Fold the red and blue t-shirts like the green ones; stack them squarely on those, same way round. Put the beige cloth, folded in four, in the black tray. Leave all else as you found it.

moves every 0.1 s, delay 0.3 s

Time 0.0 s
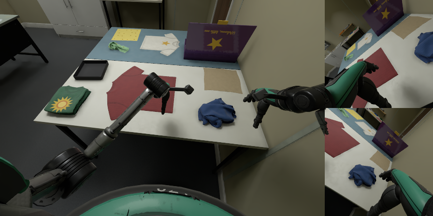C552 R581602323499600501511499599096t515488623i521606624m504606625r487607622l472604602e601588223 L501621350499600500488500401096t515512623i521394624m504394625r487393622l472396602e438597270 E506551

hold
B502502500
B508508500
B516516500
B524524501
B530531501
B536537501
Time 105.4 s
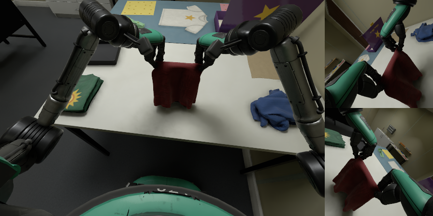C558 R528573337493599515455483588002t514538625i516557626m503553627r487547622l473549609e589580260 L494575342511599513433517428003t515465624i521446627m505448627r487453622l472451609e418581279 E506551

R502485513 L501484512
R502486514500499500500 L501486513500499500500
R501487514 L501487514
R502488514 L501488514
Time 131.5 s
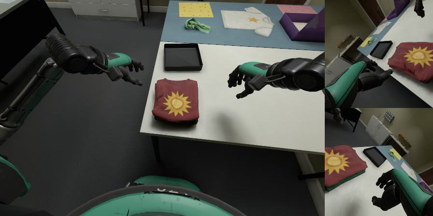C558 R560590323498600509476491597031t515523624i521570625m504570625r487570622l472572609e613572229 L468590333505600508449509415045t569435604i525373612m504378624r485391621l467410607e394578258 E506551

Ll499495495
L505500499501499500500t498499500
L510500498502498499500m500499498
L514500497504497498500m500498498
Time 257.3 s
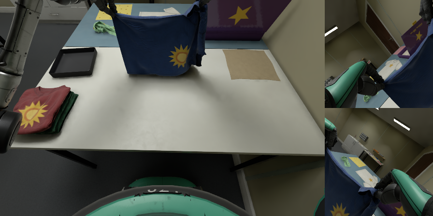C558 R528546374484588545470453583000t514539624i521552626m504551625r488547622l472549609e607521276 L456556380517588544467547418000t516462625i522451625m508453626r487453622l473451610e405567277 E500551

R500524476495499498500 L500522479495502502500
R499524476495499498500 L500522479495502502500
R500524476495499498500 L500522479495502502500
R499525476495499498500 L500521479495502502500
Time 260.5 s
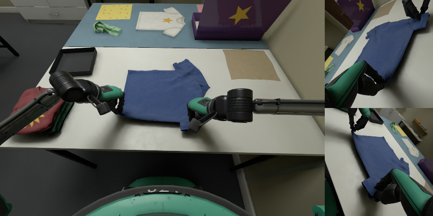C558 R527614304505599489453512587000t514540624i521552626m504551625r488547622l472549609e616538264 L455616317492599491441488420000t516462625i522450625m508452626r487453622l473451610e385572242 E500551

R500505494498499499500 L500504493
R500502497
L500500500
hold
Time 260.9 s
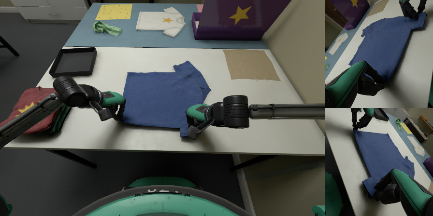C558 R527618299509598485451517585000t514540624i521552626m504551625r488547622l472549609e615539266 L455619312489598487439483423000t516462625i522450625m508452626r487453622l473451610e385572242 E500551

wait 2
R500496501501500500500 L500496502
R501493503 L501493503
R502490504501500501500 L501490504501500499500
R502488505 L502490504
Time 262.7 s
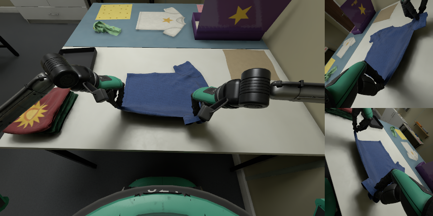C558 R530602306505599490449511585000t514540624i521552626m504551625r488547622l472549609e618533261 L458604319493599491440488421000t516462625i522450625m508452626r487453622l473451610e386571248 E500551

R502486506 L501487505501500499500
R502487505501500501500 L502488505501500499500
R501490504e501494498 L502490504501500499500
R502492504501500500500 L501492503501499499500
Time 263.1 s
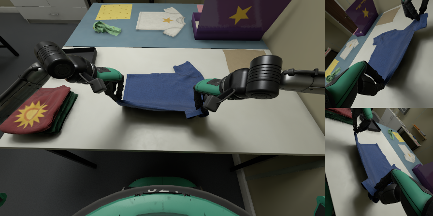C558 R531595309504600492448509585000t514540624i521552626m504551625r488547622l472549609e619531259 L458597322494600493441491420000t516462625i522450625m508452626r487453622l473451610e387571251 E500551

R501494502 L500495502
hold
hold
hold
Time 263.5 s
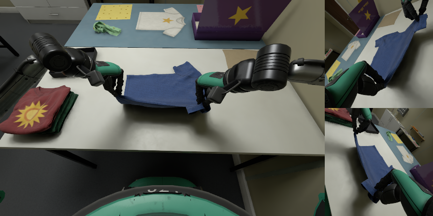C558 R531591311504600494448507585000t514540624i521552626m504551625r488547622l472549609e620529258 L459594324496600494441493420000t516462625i522450625m508452626r487453622l473451610e388571253 E500551

R500500500
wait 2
R499503499 L499503498
R499507497 L499506495500501500500
R498510495499500500500 L498509493500501501500
R498511494498500499500 L498509493499501501500
R498513494 L498511492
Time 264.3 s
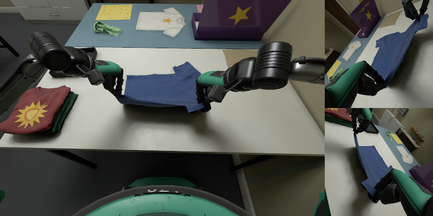C558 R531591311504600494448507585000t514540624i521552626m504551625r488547622l472549609e620529258 L459594324496600494441493419000t516462625i522450625m508452626r487453622l473451610e388571253 E500551

R498514494499501499500 L498513491499501500500
R498516492498501499500 L498515490
R498516492 L498515490499501501500
R498517492498500499500 L498515490499501501500
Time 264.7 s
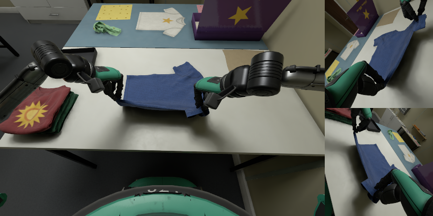C558 R530596309505600492448509585000t514540624i521552626m504551625r488547622l472549609e619531260 L458598321495600493440492420000t516462625i522450625m508452626r487453622l473451610e387571250 E500551

R498517492498500499500 L497516489499501501500
R498518491498501499500 L497517489499502501500
R497518491498501499500e496504507 L497517490
R497517492498501498500 L498516490499501500500
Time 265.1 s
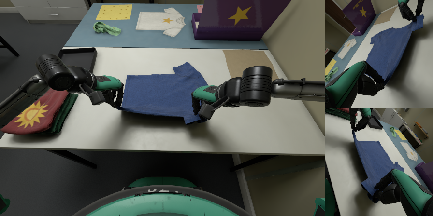C558 R530603306506599489449512585000t514540624i521552626m504551625r488547622l472549609e618534262 L457605316494599492439490421000t516462625i522450625m508452626r487453622l473451610e384570244 E500551

R498516493498500498500 L498516490499501501500
R499516492498500499500 L498515491499502501500
R499515492498501499500 L498514492
R499513493498501499500 L499513493499501501500
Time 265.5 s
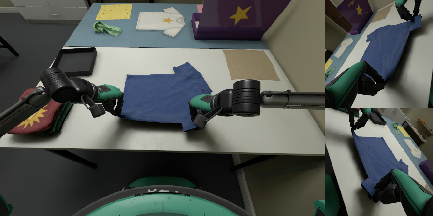C558 R529610303508599487450515585000t514540624i521552626m504551625r488547622l472549609e617535264 L456610313493599491438489422000t516462625i522450625m508452626r487453622l473451610e383569241 E500551

R498512494498500499500 L499512494499501501500
R499511495498500499500 L499510494
R499509495 L499508495
L499505497
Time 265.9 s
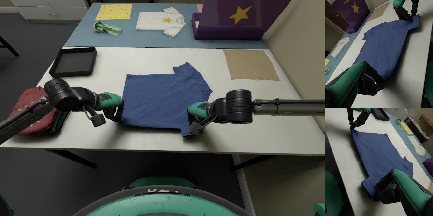C558 R528616300509598484451519585000t514540624i521552626m504551625r488547622l472549609e615538266 L455616309491599490437487424000t516462625i522450625m508452626r487453622l473451610e382569238 E500551

hold
R500500500
hold
hold
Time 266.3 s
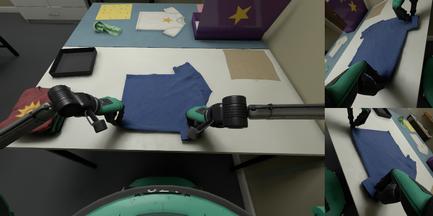C558 R528619298510598482451521585000t514540624i521552626m504551625r488547622l472549609e614539266 L455620307491599490436486424000t516462625i522450625m508452626r487453622l473451610e382569237 E500551

hold
Rt505527487i498483492m500494496r500502500l500502501
Rt503511495i499500499m500504499r499510501l498509501
Rt501491500i500512500m500514501r499519500l499519501
Rt501483501i500516500m500518501r500520500l500521500
Rt501480501i500516499m500517500l502514499
Rt500489500i500509499m500508499l501506499
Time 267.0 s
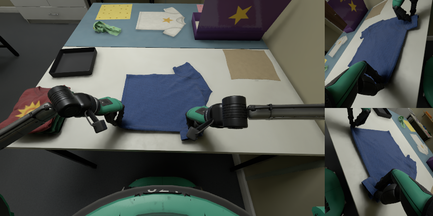C558 R528619298510598482451521585000t514541623i521556626m504556625r487557622l471558610e614540266 L455620307491599490436486424000t516462625i522450625m508452626r487453622l473451610e382569237 E500551

Rt500497500i500503499m500502500l501502499
hold
hold
hold
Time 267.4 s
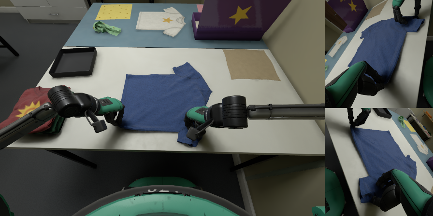C558 R528619298510598482451521585032t515523624i521570625m504570625r487570622l472572609e614539266 L455620307491599490436486424000t516462625i522450625m508452626r487453622l473451610e382569237 E500551

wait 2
R500497499
R501492499501500500500
R502486498502499501500
R503484498502498501500
R504484499502498501500
R505485500502498501500
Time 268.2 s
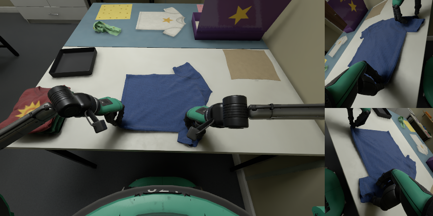C558 R528618297510598482451520585032t515524624i521570625m504570625r487570622l473572609e615539266 L455620307491599490436486424000t516462625i522450625m508452626r487453622l473451610e382569236 E500551

R507486500503497502500
R509487502503496502500
R512488505503495503500
R514488509503494503500
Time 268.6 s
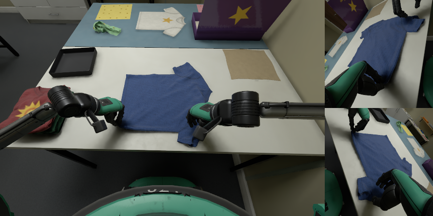C558 R529612297509599486448517584032t515524624i521570625m504570625r487570622l473572609e618537262 L455620307491599490436486424000t516462625i522450625m508452626r487453622l473451610e382569237 E500551

R517489512503494503500
R520489515503494502500
R522491517503494502500
R523492520504493503500
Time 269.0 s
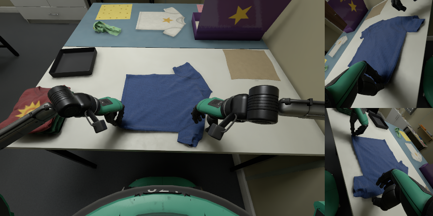C558 R534607299506599491442511581032t515524624i521570625m504570625r487570622l473572609e622534253 L455620307491599490436486424000t516462625i522450625m508452626r487453622l473451610e382569237 E500551

R523494520503493503500
R522496519503493503500
R520498518503493503500
R519500517503493503500
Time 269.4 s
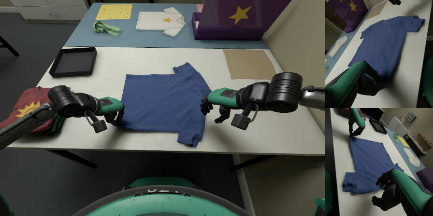C558 R543603307502600497434504575032t515524624i521570625m504570625r487570622l473572609e625533242 L455620307491599490436486424000t516462625i522450625m508452626r487453622l473451610e382569237 E500551

R518501517503492503500
R517503516503492503500
R516504517503493503500
R515505516503493503500
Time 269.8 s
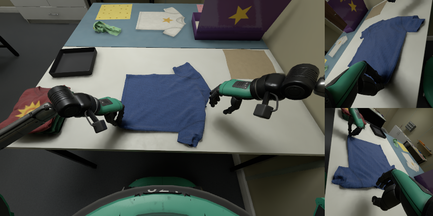C558 R550602314499600500428499569032t515524624i521570625m504570625r487570622l473572609e626532239 L455620307491599490436486424000t516462625i522450625m508452626r487453622l473451610e382569237 E500551

R514506515502493503500
R513506514502493503500
R512506514502494503500
R510507512502495502500
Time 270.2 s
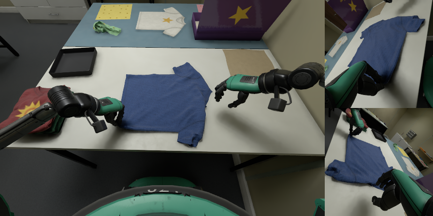C558 R557603321494600504421493561032t515524624i521570625m504570625r487570622l473572609e626533240 L455620307491599490436486424000t516462625i522450625m508452626r487453622l473451610e382569237 E500551

R509507511502495502500
R509506510502495501500e498498509
R507505508501497501500
hold
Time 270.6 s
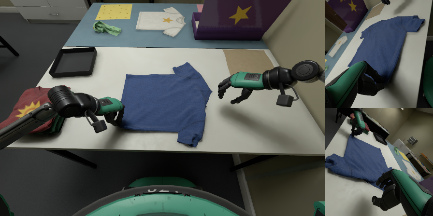C558 R562607327489599506416488553032t515524624i521570625m504570625r487570622l473572609e625534244 L455620307491599490436486424000t516462625i522450625m508452626r487453622l473451610e381569237 E500551

hold
hold
hold
hold
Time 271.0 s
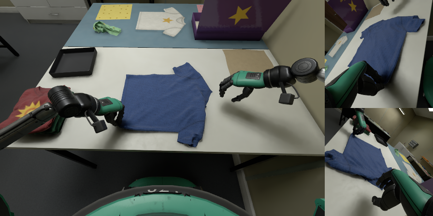C558 R564608330488599507415486550032t515524624i521570625m504570625r487570622l473572609e624533246 L455620307491599490436486424000t516462625i522450625m508452626r487453622l473451610e382569236 E500551

R500502500500499499500
R499504501499498498500
R499506502499497498500
R498507503499496497500
R499508503499496497500
R497508503498496497500
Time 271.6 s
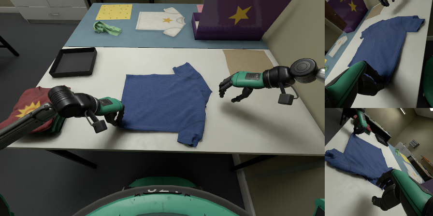C558 R564609330489599506414487549032t515524624i521570625m504570625r487570622l473572609e624533247 L455620307491599490436486424000t516462625i522450625m508452626r487453622l473451610e382569237 E500551

R497509503498496496500
R496509503498495496500
R495510503499495496500
R495510504499495496500
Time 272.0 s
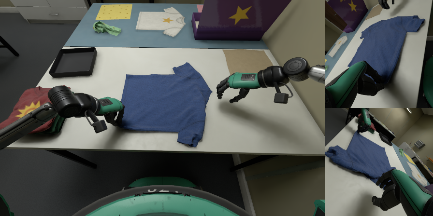C558 R563612331493600504411492545032t515524624i521570625m504570625r487570622l473572609e623534251 L455620307491599490436486424000t516462625i522450625m508452626r487453622l473451610e382569237 E500551

R494510503498495495500
R494510503498495496500
R492509503498495496500
R492509503498496496500
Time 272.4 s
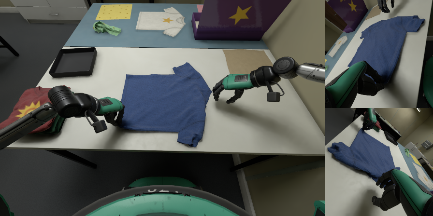C558 R561616332498600501408498538032t515524624i521570625m504570625r487570622l473572609e620535257 L455620307491599490436486424000t516462625i522450625m508452626r487453622l473451610e382569237 E500551

R491508503499497497500
R490508502
R488506502
R488503502
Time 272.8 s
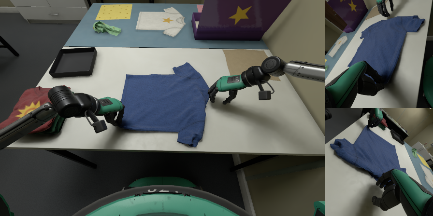C558 R559620333504600498405504532032t515524624i521570625m504570625r487570622l473572609e617536263 L455620307491599490436486424000t516462625i522450625m508452626r487453622l473451610e382569237 E500551

R490501502
R491500502
R494502501
R498503500
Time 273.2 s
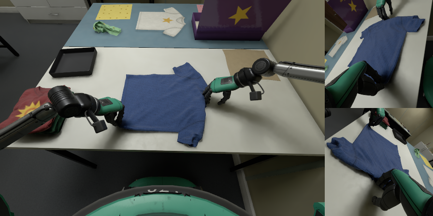C558 R554623335505600498405506531032t515524624i521570625m504570625r487570622l473572609e615537267 L455620307491599490436486424000t516462625i522450625m508452626r487453622l473451610e382569237 E500551

R500504500
R500503500
R501503500
Ri500500501
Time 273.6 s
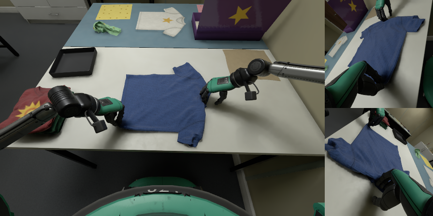C558 R552624335505600498405506531032t515524624i521570625m504570625r487570622l473572609e614537268 L455620307491599490436486424000t516462625i522450625m508452626r487453622l473451610e382569237 E500551

R502503499500499500500
R504503499500498500500
R505503498500497500500
R506503498499497499500
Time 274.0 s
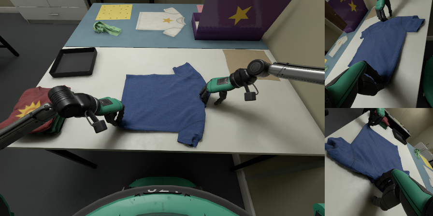C558 R552624335505600498405505531031t515524624i521570625m504569625r487570622l473572609e614538268 L455620307491599490436486424000t516462625i522450625m508452626r487453622l473451610e382569237 E500551

R506503498499497499500
R507503498499496499500
R507503497500495499500
R508503497500495499500
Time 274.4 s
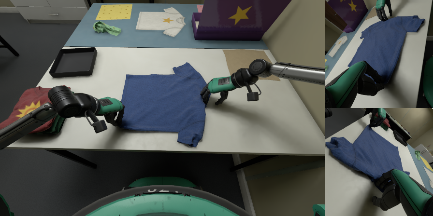C558 R553624335504600499404505527031t515524624i521570626m504570625r487570622l473572609e614538268 L455620307491599490436486424000t516462625i522450625m508452626r487453622l473451610e382569237 E500551

R508503497499495499500
R508503498499495500500e499499502
R507503498499495500500
R507503498500495499500
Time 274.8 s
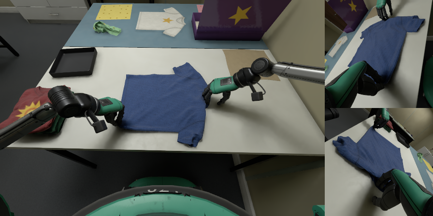C558 R556624334505600500402505521031t515524624i521570626m504570625r487570622l473572609e614538267 L455620307491599490436486424000t516462625i522450625m508452626r487453622l473451610e382569237 E500551

R507503497500495499500
R507503497499495499500i500500499
R507503498499496499500
R506503498500496499500
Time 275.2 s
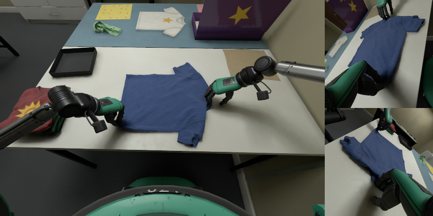C558 R558624334504600500401504515031t515524624i521570626m504570625r487570622l473572609e614538267 L455620307491599490436486424000t516462625i522450625m508452626r487453622l473451610e382569237 E500551

R505503498500497499500
R505502498499497500500
Ri500500501
hold
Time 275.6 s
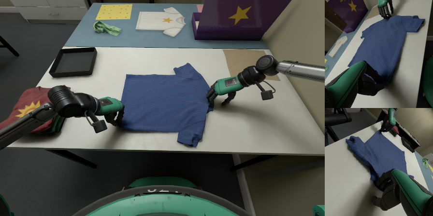C558 R560624333505600500401505509031t515524624i521570625m504570625r487570622l473572609e614538267 L455620307491599490436486424000t516462625i522450625m508452626r487453622l473451610e382569237 E500551

R501502499500500499500
hold
hold
R502494499500502501500
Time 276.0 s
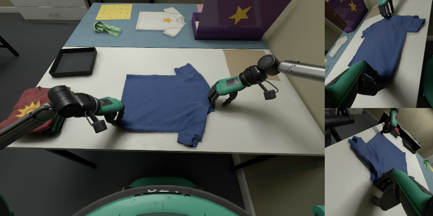C558 R561624333504600500400504507031t515524624i521570625m504570625r487570622l473572609e614539267 L455620307491599490436486424000t516462625i522450625m508452626r487453622l473451610e382569237 E500551

R503486498500504502500
R503479498500506503500
R502479497500507503500
R501482496501509503500
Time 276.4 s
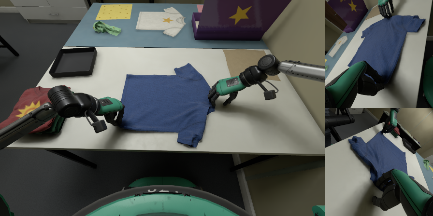C558 R561623333504600500400504509032t515524624i521570626m504570625r487570622l473572609e616538265 L455620307491599490436486424000t516462625i522450625m508452626r487453622l473451610e382569236 E500551

R500485495501511502500
R499487494500513501500
R498487494500514500500
R497488493500515500500
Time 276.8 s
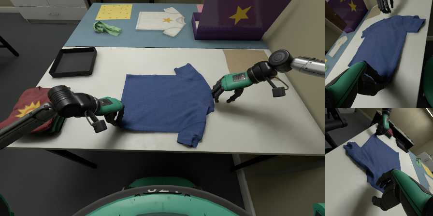C558 R562616332500600500402500518032t515524624i521570626m504570625r487570622l473572609e618536260 L455620307491599490436486424000t516462625i522450625m508452626r487453622l473451610e382569237 E500551

R496488492500515500500
R494489491500515500500
R493490491500515500500
R492492490500515500500
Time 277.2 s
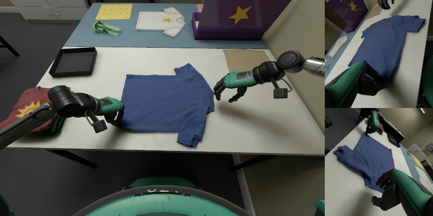C558 R561610329499600500408499539032t515524624i521570626m504570625r487570622l473572609e622533252 L455620307491599490436486424000t516462625i522450625m508452626r487453622l473451610e382569237 E500551

R491493490500514501500
R490494489500514501500
R490496490500513500500
R489497490500512500500
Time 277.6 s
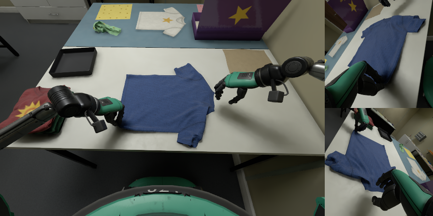C558 R558606325500600501418499558032t515524624i521570626m504570625r487570622l473572609e624532246 L455620307491599490436486424000t516462625i522450625m508452626r487453622l473451610e382569237 E500551

R489497491500510500500
R490499492500509500500
R492499493500508500500
R495500495500505501500
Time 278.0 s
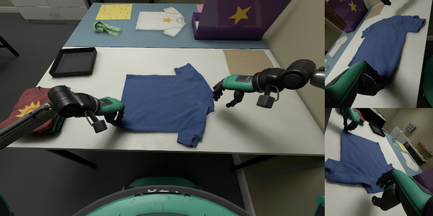C558 R555605322499600501428499569032t515524624i521570626m504570625r487570622l473572609e625532243 L455620307491599490436486424000t516462625i522450625m508452626r487453622l473451610e382569237 E500551

hold
hold
hold
L500500501
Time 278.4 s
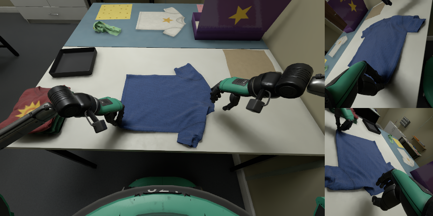C558 R551604319499600501436498577032t515524624i521570626m504570625r487570622l473572609e625532242 L455620307491599490436486424000t516462625i522450625m508452626r487453622l473451610e382569237 E500551

L500500503 B498500500
L500500505 B495500500
L500499507 B491500500
L500499509 B489500500
L500499512 B487500500
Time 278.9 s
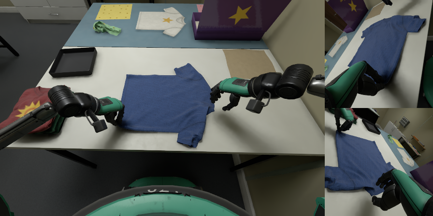C558 R551604319498600501436498577032t515524624i521570626m504570625r487570622l473572609e625533242 L455620308491599490436486424000t516462625i522450625m508452626r487453622l473451610e382569237 E500551

L500500514 B486500500
L500499516 B485500500
L500499515 B484500500
L500499515 B484500500
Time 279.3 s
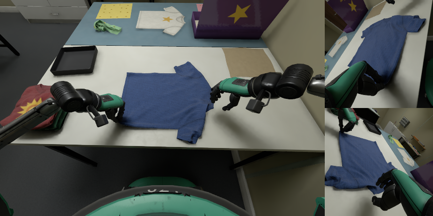C558 R551604319498600501436498577032t515524624i521570626m504570625r487570622l473572609e625533243 L455620312491599490436486424000t516462625i522450625m508452626r487453622l473451610e384571239 E500551

L500500515 B484500500
L500500514 B485500500
L500500513 B487500500
L500499511 B489500500
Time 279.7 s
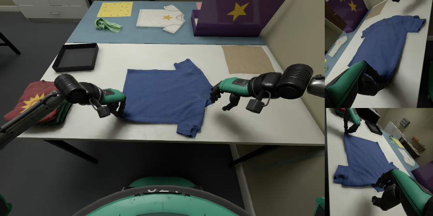C558 R551604319498600501436498577032t515524624i521570626m504570625r487570622l473572609e625533242 L455620319491599490436486424000t516462625i522450625m508452626r487453622l473451610e387574244 E500551

L500500509 B492500500
L500500506 B494500500
hold
hold
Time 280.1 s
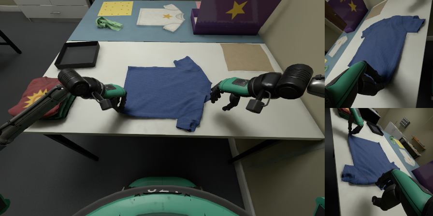C558 R551604319498600501436498577032t515524624i521570626m504570625r487570622l473572609e625533243 L455620323491599490436486424000t516462625i522450625m508452626r487453622l473451610e389575247 E500551

hold
R497501499500503500500r500501499
R494502497500506500500
R492502495500509500500
